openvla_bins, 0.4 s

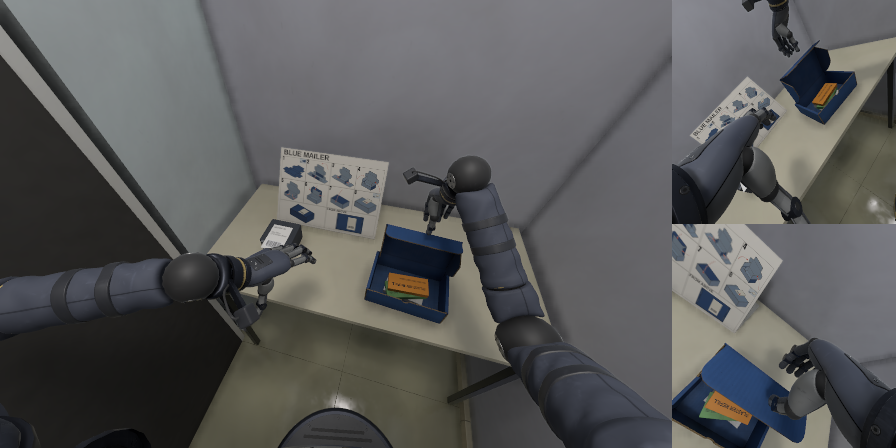R 254 -1 658, -4 79 61, 25 -58 77, 43, tips 15 18 125, 21 76 126, 4 76 125, -12 76 122, -28 79 109. L -109 142 546, 13 63 77, -66 64 -40, 96, tips 15 34 108, 21 -127 109, 4 -128 110, -13 -128 106, -30 -123 86. Base. Camera 747, 0 -69 -73

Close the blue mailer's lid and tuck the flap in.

125 128 130 128 128 128 114 128 128 128 128 128 128 128 128 128 128 128 128 128 128 128 128 128 128 128 128 128 255 128 127 129 128 129 129 128 128 128 128 128 128 128 128 128 128 128 128
